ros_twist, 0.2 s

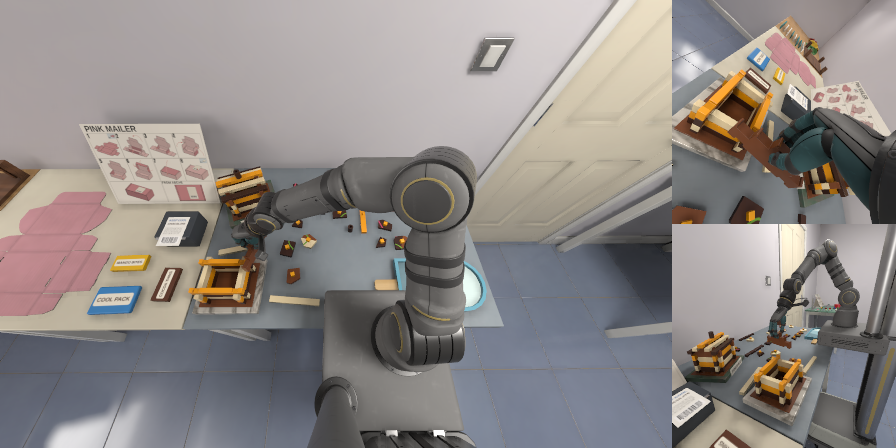R 290 395 178, 0 -1 -100, 25 97 0, 10, tips 13 29 104, 18 51 105, 4 52 105. Base. Head 0 58. Camera 8 160 744, 53 0 -85, 0 -100 0

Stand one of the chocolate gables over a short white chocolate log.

twist: {linear: {x: -0.154, y: 0.127, z: 0.027}, angular: {x: 0.03, y: -0.01, z: 0.64}}
gripper: {position: 0.000}
thumb: {thumb_x: 0.000, thumb_y: 0.000, thumb_z: 0.000}
index: {index_x: 0.000, index_y: 0.000, index_z: 0.000}
middle: {middle_x: 0.000, middle_y: 0.000, middle_z: 0.000}
cmd_vel: {linear: {x: 0.000, y: 0.000}, angular: {z: 0.00}}
head: {pan: 0.00, tilt: 0.00}
